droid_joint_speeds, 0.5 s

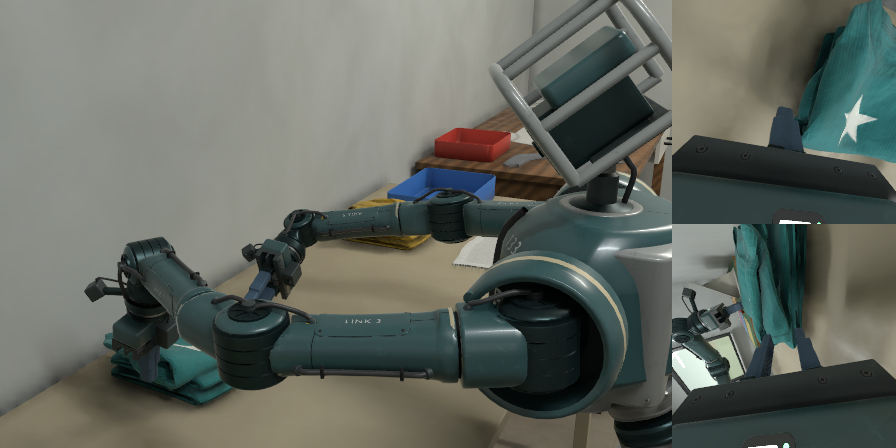R joints 79 25 -90 35 -28 75 -10, 632 -123 76, 2 89 -46, 10 -46 -88, 31. L joints 86 24 -83 57 86 -76 33, 648 151 69, 21 -17 -96, -2 -98 17, 0. Torso joints 287. Base. Camera -121 1067 676, 42 -86 -30, -90 -44 0

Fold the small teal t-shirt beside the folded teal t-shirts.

[-0.02, -0.03, 0.01, -0.01, 0.00, -0.02, 0.00, 0.72, 0.00, -0.02, -0.01, 0.00, -0.02, 0.00, 0.02, 1.00, 0.000, 0.000, 0.000, 0.000]
